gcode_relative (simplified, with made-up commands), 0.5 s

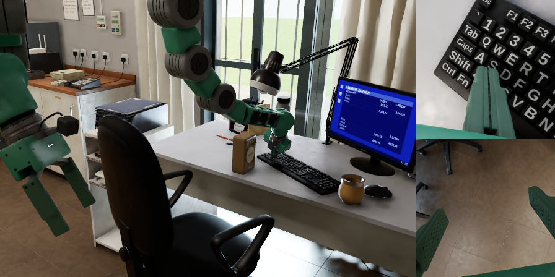R 280 -256 1012, 43 22 -88, 63 -77 12, 104. L -30 834 712, -35 39 -85, 93 3 -37, 0. Camera 819 -517 1332, -64 70 -32, 73 68 1

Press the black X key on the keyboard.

T1 G91 G1 X0.0 Y-0.1 Z0.0
T2 G91 G1 X-1.2 Y1.1 Z68.8 A0.0 B0.0 C0.0 S40.0
